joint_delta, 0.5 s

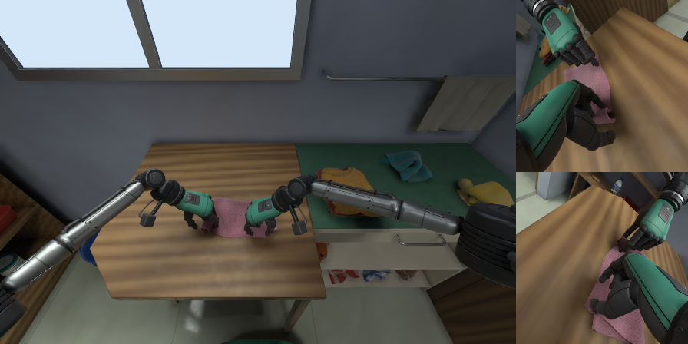R joints 60 33 -86 86 91 -46 -49, 427 -4 802, -1 0 -100, 0 100 0, 20, tips 15 22 125, 15 71 126, 6 43 74, -10 40 66, -22 39 60. L joints 32 40 -41 84 82 -70 -70, 451 167 801, 0 0 -100, -4 100 0, 29, tips 15 -17 124, 15 -77 125, 6 -44 74, -10 -40 66, -22 -39 59. Torso joints 316. Base. Head 0 41. Camera 109 0 1375, 71 0 -70, 0 -100 0

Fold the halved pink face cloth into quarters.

R497498499497498503497499t500500500i500500500m500500500r500500500l500500500 L499497499495499503496499t500500500i500500500m500500499r500500499l500500500 B500500500
